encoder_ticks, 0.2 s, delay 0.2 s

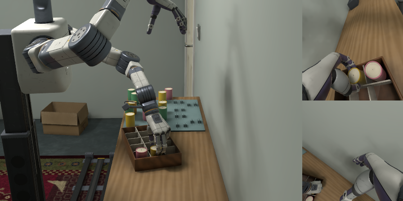R joints 112 52 -67 102 -97 103 -132, 519 -247 549, 0 0 -100, 100 0 0, 96, tips 15 -12 123, 21 106 124, 4 106 125, -13 107 122, -28 104 102. L joints 65 -2 -94 76 53 -47 22, 480 -214 72, 0 0 -100, -43 90 0, 41, tips 15 -16 125, 24 -73 126, 7 -73 126, -10 -42 56, -22 -41 51. Torso joints 785. Base. Camera 393 -1598 786, 5 94 -34, 100 -6 -2
3317,2637,1289,3213,943,3216,545,96,15,-12,123,21,106,124,4,106,125,-13,107,122,-28,104,102,2788,2028,984,2915,2648,1517,2301,41,15,-16,125,24,-73,126,7,-73,126,-10,-42,56,-22,-41,51,785,0,0,2048

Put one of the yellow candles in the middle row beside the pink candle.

3317,2637,1289,3213,943,3216,545,96,15,-12,123,21,106,124,4,106,125,-13,107,122,-28,104,102,2803,2040,994,2943,2655,1498,2308,62,15,-8,125,24,-85,126,7,-85,126,-10,-40,61,-22,-39,56,785,0,0,2048
